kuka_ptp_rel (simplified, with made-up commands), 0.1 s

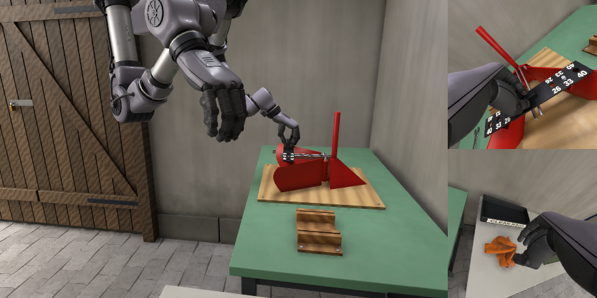R joints 8 5 124 4 -94 3, 474 -290 395, 0 0 -100, 100 0 0, 27, tips 15 26 125, 22 68 126, 5 68 125, -13 68 121, -33 69 109. L joints -51 19 107 -33 -31 74, 179 401 161, 3 2 -100, -86 -52 -4, 6, tips 15 -36 124, 21 -57 126, 5 -57 126, -11 -51 121, -29 -52 109. Torso joints 732. Base. Camera 831 -650 516, -67 68 -29, 72 69 -3

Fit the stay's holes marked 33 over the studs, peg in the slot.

R: PTP_REL {A1 -0.01, A2 -0.07, A3 0.00, A4 -0.05, A5 0.00, A6 -0.03}
R: GRIP(27.4)
L: PTP_REL {A1 -0.27, A2 0.36, A3 -0.31, A4 -0.68, A5 0.53, A6 1.21}
L: GRIP(0.0)
